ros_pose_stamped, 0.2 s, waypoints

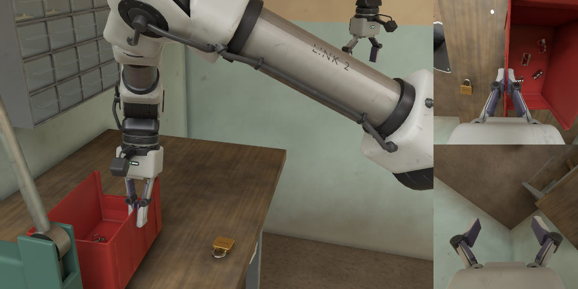R 680 -246 278, 0 0 -100, 0 100 0, 96. L 439 532 124, -14 16 -98, 67 75 3, 3. Camera -211 714 556, 81 -43 -40, -47 -88 0
right_pose: {position: {x: 0.6799, y: -0.2459, z: 0.2781}, orientation: {x: 0.000, y: -1.000, z: 0.001, w: 0.001}}
right_gripper: {position: 0.0960}
left_pose: {position: {x: 0.4391, y: 0.5316, z: 0.1237}, orientation: {x: -0.353, y: -0.930, z: -0.051, w: 0.093}}
left_gripper: {position: 0.0027}

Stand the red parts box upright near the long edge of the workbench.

right_pose: {position: {x: 0.6796, y: -0.2472, z: 0.2779}, orientation: {x: 0.000, y: -1.000, z: 0.000, w: 0.000}}
left_pose: {position: {x: 0.4456, y: 0.5184, z: 0.1446}, orientation: {x: -0.352, y: -0.930, z: -0.057, w: 0.088}}
left_gripper: {position: 0.0002}
